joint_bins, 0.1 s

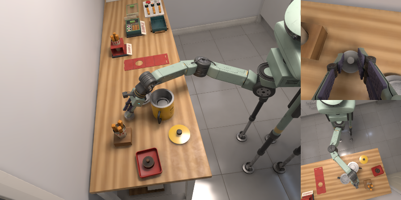R joints 19 100 -74 60 -103 77 24, 976 171 52, 54 19 -82, 32 -95 0, 31. Torso joints 522. Base. Camera 688 785 976, 14 -59 -79, -99 -8 -12

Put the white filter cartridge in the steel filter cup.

128 128 128 128 128 128 128 0 128 128 128 128
